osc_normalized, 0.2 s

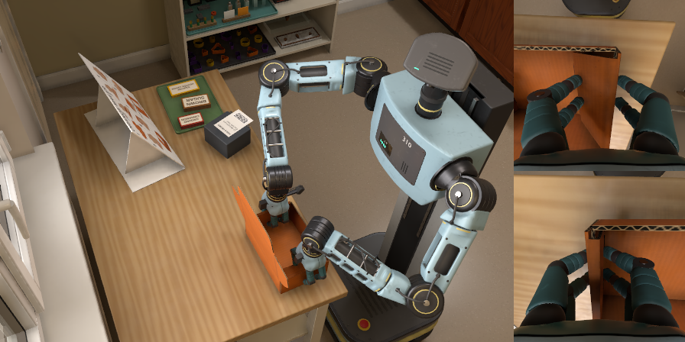R 425 -112 24, 0 -8 -100, -3 100 -8, 3, tips 18 -8 130, 19 10 130, -19 10 130, -19 -9 130. L 420 99 44, 0 -11 -99, -3 99 -10, 46, tips 18 31 131, 19 -31 131, -19 -32 132, -19 31 131. Base. Camera 900 776 1477, -27 -57 -77, -91 41 1

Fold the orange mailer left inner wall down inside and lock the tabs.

[0.000, 0.000, 0.000, 0.000, 0.000, 0.000, 1.00, 0.000, 0.000, 0.000, 0.000, 0.000, 0.000, 0.000, 0.000, 0.000, 0.000, 0.000, 0.000, -0.001, 0.002, -0.002, 0.008, -0.005, 0.000, 0.27, 0.000, -0.031, 0.000, 0.000, -0.006, 0.003, 0.000, 0.000, 0.000, 0.000, -0.031, 0.000, 0.000, 0.000, 0.000]
